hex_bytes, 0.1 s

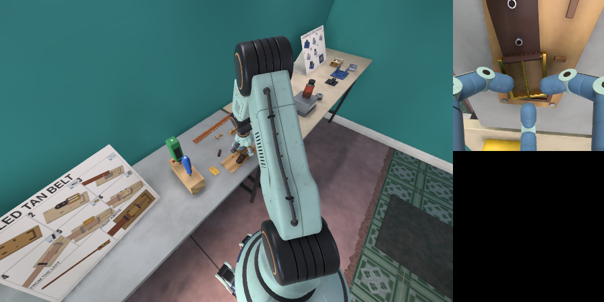R 107 691 589, 19 97 16, -38 -8 92, 31, tips 0 -26 133, 20 11 131, -19 11 131. Base. Head -47 50. Camera 714, 0 77 64, 100 0 0

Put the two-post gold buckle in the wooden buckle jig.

800800800800800800BEA800800800800800800800800800800800800800800
